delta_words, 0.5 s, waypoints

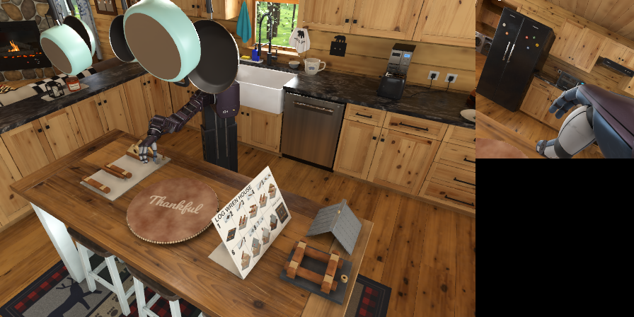R -413 800 1130, 6 85 -52, -49 -43 -76, 42, tips 13 12 104, 20 66 105, 5 67 106, -8 34 55, -18 33 50. Base. Camera 2043, -1 58 82, 100 1 0

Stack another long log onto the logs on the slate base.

R right 5 near 2 tipaway 0 open 1t500500500i500500500m500500500r500500500l500500499 B398382491
